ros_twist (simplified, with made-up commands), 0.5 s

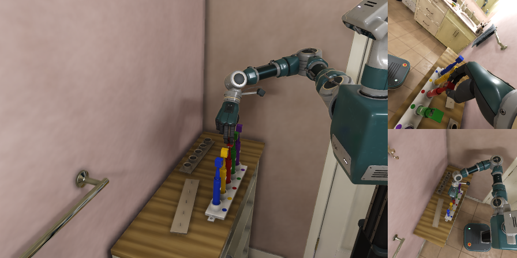R 378 -296 1096, 0 0 -100, 29 96 0, 14, tips 15 31 124, 24 60 125, 6 60 126, -10 42 56, -22 41 51. Base. Camera 489 792 1703, 2 -89 -46, -100 -3 1

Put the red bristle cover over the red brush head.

twist: {linear: {x: 0.000, y: 0.000, z: -0.009}, angular: {x: 0.01, y: 0.00, z: -0.01}}
gripper: {position: 0.000}
thumb: {thumb_x: -0.006, thumb_y: -0.037, thumb_z: 0.015}
index: {index_x: 0.003, index_y: 0.017, index_z: 0.007}
middle: {middle_x: 0.001, middle_y: 0.017, middle_z: 0.009}
ring: {ring_x: 0.000, ring_y: 0.000, ring_z: 0.000}
little: {little_x: 0.000, little_y: 0.000, little_z: 0.000}
cmd_vel: {linear: {x: 0.000, y: 0.000}, angular: {z: 0.000}}
